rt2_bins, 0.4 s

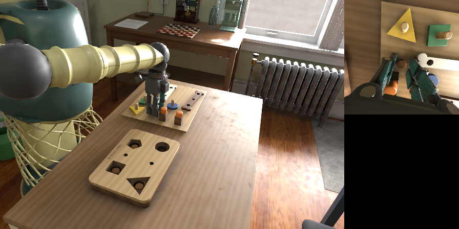R 550 86 38, 0 0 -100, -7 100 0, 34. Camera 1048 -632 597, -42 72 -55, 84 54 6

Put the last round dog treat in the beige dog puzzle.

0 128 128 122 128 128 128 178
